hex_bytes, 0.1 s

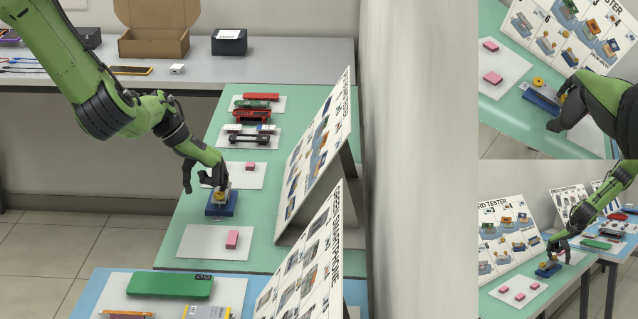R -90 814 1610, -1 100 1, 99 2 -12, 40, tips 15 7 125, 18 81 126, 6 43 75, -10 40 67. Base. Camera 869, -1 42 91, 100 2 0

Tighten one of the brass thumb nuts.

7CC82F80A7ED7F77F38DC800800800800800800800800800800800800800800800
